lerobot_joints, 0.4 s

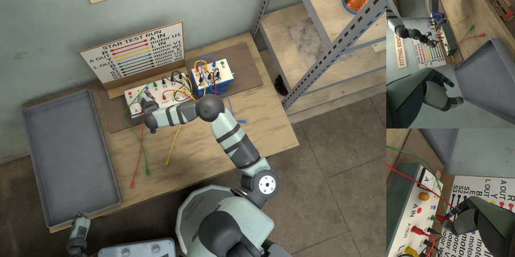R joints 110 19 47 84 60 28 -50, 629 -251 1008, 10 -62 -78, 98 19 -2, 1, tips 14 29 104, 13 49 105, 6 38 53, -8 36 47. L joints 156 44 -17 120 -25 -3 -132, 505 303 1076, 70 14 -70, -20 98 0, 17, tips 13 -19 105, 13 -60 105, 6 -37 62, -8 -34 56. Torso joints 813. Base. Camera 201 -23 2268, 15 -18 -97, -77 -63 0
{"right_j1.pos": 110.4, "right_j2.pos": 19.0, "right_j3.pos": 47.4, "right_j4.pos": 84.0, "right_j5.pos": 59.7, "right_j6.pos": 27.9, "right_j7.pos": -49.9, "right_grip.pos": 1, "right_thumb_x.pos": 13.8, "right_thumb_y.pos": 29.5, "right_thumb_z.pos": 104.2, "right_index_x.pos": 13.2, "right_index_y.pos": 48.8, "right_index_z.pos": 105.4, "right_middle_x.pos": 5.6, "right_middle_y.pos": 37.6, "right_middle_z.pos": 52.8, "right_ring_x.pos": -8.4, "right_ring_y.pos": 36.0, "right_ring_z.pos": 47.0, "left_j1.pos": 156.4, "left_j2.pos": 43.6, "left_j3.pos": -17.0, "left_j4.pos": 120.3, "left_j5.pos": -24.7, "left_j6.pos": -3.3, "left_j7.pos": -131.5, "left_grip.pos": 21, "left_thumb_x.pos": 12.6, "left_thumb_y.pos": -18.6, "left_thumb_z.pos": 104.6, "left_index_x.pos": 12.7, "left_index_y.pos": -60.0, "left_index_z.pos": 105.5, "left_middle_x.pos": 5.6, "left_middle_y.pos": -36.7, "left_middle_z.pos": 62.0, "left_ring_x.pos": -8.3, "left_ring_y.pos": -33.8, "left_ring_z.pos": 55.6, "t1.pos": 813.1, "forward.pos": 0.0, "left.pos": 0.0, "turn_left.pos": 0.0}

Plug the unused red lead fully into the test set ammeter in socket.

{"right_j1.pos": 103.1, "right_j2.pos": 13.0, "right_j3.pos": 43.3, "right_j4.pos": 76.0, "right_j5.pos": 58.6, "right_j6.pos": 33.3, "right_j7.pos": -48.6, "right_grip.pos": 0, "right_thumb_x.pos": 16.9, "right_thumb_y.pos": 46.4, "right_thumb_z.pos": 98.3, "right_index_x.pos": 16.2, "right_index_y.pos": 32.6, "right_index_z.pos": 99.3, "right_middle_x.pos": 5.6, "right_middle_y.pos": 37.7, "right_middle_z.pos": 52.9, "right_ring_x.pos": -8.4, "right_ring_y.pos": 35.8, "right_ring_z.pos": 47.3, "left_j1.pos": 156.6, "left_j2.pos": 43.7, "left_j3.pos": -17.2, "left_j4.pos": 120.5, "left_j5.pos": -24.7, "left_j6.pos": -3.2, "left_j7.pos": -131.6, "left_grip.pos": 22, "left_thumb_x.pos": 12.7, "left_thumb_y.pos": -18.3, "left_thumb_z.pos": 104.6, "left_index_x.pos": 12.5, "left_index_y.pos": -59.6, "left_index_z.pos": 105.4, "left_middle_x.pos": 5.5, "left_middle_y.pos": -36.7, "left_middle_z.pos": 61.7, "left_ring_x.pos": -8.3, "left_ring_y.pos": -33.8, "left_ring_z.pos": 55.7, "t1.pos": 813.1, "forward.pos": 0.0, "left.pos": 0.0, "turn_left.pos": 0.0}
